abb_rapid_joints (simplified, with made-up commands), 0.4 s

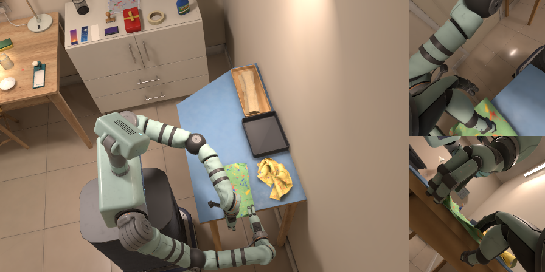R joints 39 19 7 60 136 -114 -51, 528 -155 -6, 2 72 -70, 2 69 72, 49, tips 12 8 104, 18 70 105, 3 70 105. L joints 94 -2 -76 57 111 -95 18, 425 -158 27, -2 53 -85, -4 85 53, 66, tips 12 0 105, 18 -78 105, 4 -78 105. Torso joints 223. Base. Camera 356 -707 1616, 2 53 -85, 98 -18 -9
T_ROB_R: MoveAbsJ [38.9,19.5,7.3,59.9,135.7,-113.7,-51.0], v10, fine, tool0;
T_ROB_R: g_MoveTo 48.7;
T_ROB_R: Set_thumb [12.5,8.5,104.4];
T_ROB_R: Set_index [18.0,69.7,105.3];
T_ROB_R: Set_middle [3.0,69.9,104.9];
T_ROB_L: MoveAbsJ [94.4,-2.3,-75.9,57.2,111.1,-94.5,18.4], v10, fine, tool0;
T_ROB_L: g_MoveTo 65.6;
T_ROB_L: Set_thumb [12.2,0.1,104.8];
T_ROB_L: Set_index [17.7,-78.1,105.3];
T_ROB_L: Set_middle [3.7,-78.1,105.5];
Set_torso [223.1];
Set_base [0.0,0.0,0.0];

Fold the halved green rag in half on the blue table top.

T_ROB_R: MoveAbsJ [39.0,19.3,7.4,58.7,135.5,-114.0,-51.9], v20, fine, tool0;
T_ROB_R: g_MoveTo 49.1;
T_ROB_R: Set_thumb [12.6,8.1,104.4];
T_ROB_R: Set_index [18.0,69.9,105.4];
T_ROB_R: Set_middle [3.0,70.1,104.9];
T_ROB_L: MoveAbsJ [95.5,-2.1,-78.9,56.9,112.7,-91.7,17.2], v30, fine, tool0;
T_ROB_L: g_MoveTo 65.5;
T_ROB_L: Set_thumb [12.3,0.0,104.9];
T_ROB_L: Set_index [17.6,-78.3,105.3];
T_ROB_L: Set_middle [3.7,-78.3,105.5];
Set_base [0.2,-0.1,0.0];
